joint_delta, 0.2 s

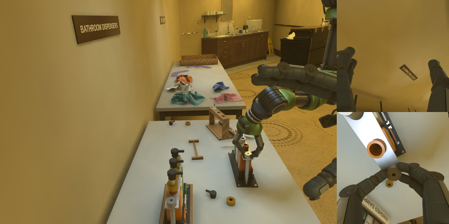R joints -37 -4 107 -34 -82 -121, 426 -38 149, -1 1 -100, -91 40 1, 16, tips 0 -17 143, 12 16 145, -12 16 145. L joints 35 3 141 -11 -87 -46, 512 496 521, 96 28 -8, -25 64 -73, 126, tips 0 75 145, 12 -74 147, -12 -74 147. Torso joints 788. Base. Camera 626 766 653, 11 -92 -37, -99 -10 -7

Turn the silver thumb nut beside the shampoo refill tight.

R483560435426291778485t500528485i500476489m500476489 L500501500500499499500 B500500500
